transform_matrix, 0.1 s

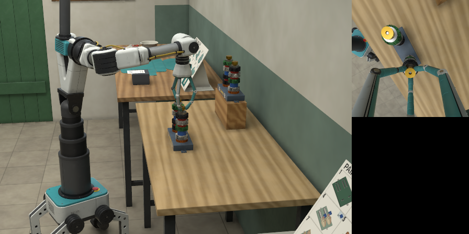R 298 -585 190, 0 0 -100, 11 -99 0, 24, tips 0 -18 199, 15 9 199, -16 10 200. Base. Camera -896 -2324 917, 52 78 -34, 83 -55 0
matrix: 0.994 0.105 -0.002 0.298 0.105 -0.994 -0.002 -0.585 -0.002 0.002 -1.000 0.190; gripper: 0.024; thumb: 0.000 -0.018 0.199; index: 0.015 0.009 0.199; middle: -0.016 0.010 0.200
base: 0.000 0.000 0.000

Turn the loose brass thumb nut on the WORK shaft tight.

matrix: 0.825 -0.566 -0.004 0.297 -0.566 -0.825 0.001 -0.584 -0.003 0.001 -1.000 0.191; gripper: 0.008; thumb: 0.000 -0.004 0.194; index: -0.004 -0.002 0.191; middle: 0.004 -0.005 0.191
